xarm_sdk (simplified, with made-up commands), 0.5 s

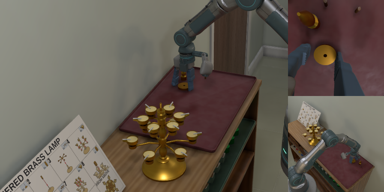R 547 -298 868, -7 4 -100, -87 49 8, 69. Base. Camera 515 1593 1961, 11 -85 -51, -99 -9 -6
arm.set_servo_cartesian([547.4, -297.9, 867.7, 175.5, 0.0, -119.4])
arm.set_gripper_position(653)
base.move(0.0, 0.0, 0.0)

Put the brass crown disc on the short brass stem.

arm.set_servo_cartesian([547.4, -297.6, 867.5, 175.3, 0.1, -119.3])
arm.set_gripper_position(449)
base.move(0.1, 0.2, 0.0)
